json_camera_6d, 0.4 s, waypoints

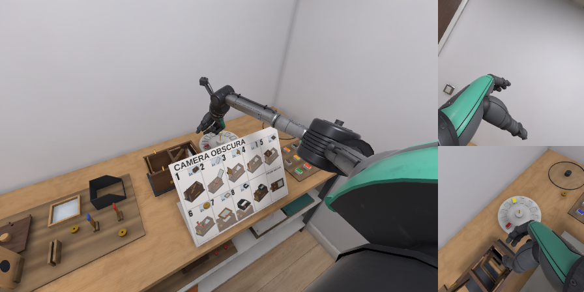R -72 -64 772, -65 60 46, 50 -11 86, 27, tips 15 26 124, 24 68 125, 6 68 125, -10 40 66, -21 39 60. L -586 -23 1, 27 -52 81, 84 53 6, 96, tips 15 12 123, 21 -106 124, 4 -106 125, -13 -107 122, -28 -104 102. Base. Head -30 41. Camera 666, 0 -75 -66
{"right": {"position": [-0.072, -0.064, 0.772], "rotation": [-0.567, -0.791, 0.229, 0.500, -0.109, 0.859], "gripper": 0.027, "thumb": [0.015, 0.026, 0.124], "index": [0.024, 0.068, 0.125], "middle": [0.006, 0.068, 0.125], "ring": [-0.010, 0.040, 0.066], "little": [-0.021, 0.039, 0.060]}, "left": {"position": [-0.586, -0.023, 0.001], "rotation": [0.463, -0.670, -0.581, 0.844, 0.534, 0.056], "gripper": 0.096, "thumb": [0.015, 0.012, 0.123], "index": [0.021, -0.106, 0.124], "middle": [0.004, -0.106, 0.125], "ring": [-0.013, -0.107, 0.122], "little": [-0.028, -0.104, 0.102]}, "base": [0.000, 0.000, 0.000], "head": [-0.520, 0.717]}

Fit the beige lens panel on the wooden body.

{"right": {"position": [-0.081, -0.067, 0.763], "rotation": [-0.850, -0.507, -0.142, 0.200, -0.559, 0.805], "gripper": 0.027, "thumb": [0.015, 0.026, 0.124], "index": [0.024, 0.067, 0.125], "middle": [0.006, 0.068, 0.125], "ring": [-0.010, 0.040, 0.065], "little": [-0.022, 0.039, 0.059]}, "left": {"position": [-0.587, -0.023, 0.001], "rotation": [0.462, -0.670, -0.580, 0.844, 0.534, 0.056], "gripper": 0.096, "thumb": [0.015, 0.012, 0.123], "index": [0.021, -0.106, 0.124], "middle": [0.004, -0.106, 0.125], "ring": [-0.013, -0.107, 0.122], "little": [-0.028, -0.104, 0.102]}, "base": [0.000, 0.000, 0.000], "head": [-0.517, 0.715]}
